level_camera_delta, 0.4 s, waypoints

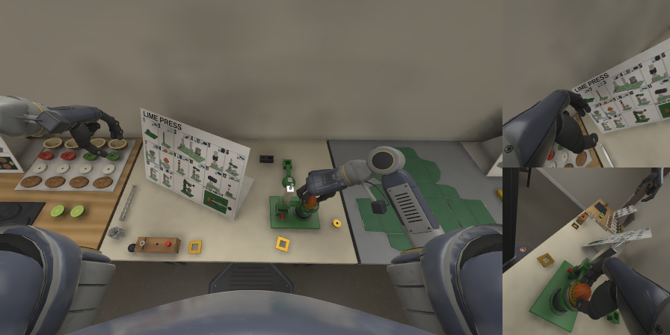R 196 564 231, -3 100 0, -100 -3 1, 29, tips 15 23 124, 23 66 125, 6 68 125, -10 43 56, -22 42 51. L -359 366 300, 0 100 0, -17 0 -98, 42, tips 15 -19 124, 24 -75 125, 6 -75 125, -10 -41 66, -22 -39 60. Base. Head 0 58. Camera 700, 0 85 53, 100 0 0

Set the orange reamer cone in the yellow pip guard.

R499510500500500500485t500511498i500496499m500494498r500500500l500500500 L500500500500500500499t500500500i500501500r500500500l501500500 B500500500
